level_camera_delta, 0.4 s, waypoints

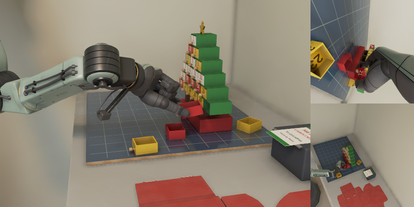R 63 268 780, 84 54 6, -8 0 100, 23, tips 20 28 149, 20 86 150, 8 54 76, -13 52 67. Base. Camera 363, 0 31 95, 100 1 0

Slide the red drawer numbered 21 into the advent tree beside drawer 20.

R513500502500500501485t501509498i501491499m500499501r500500500 B499500500
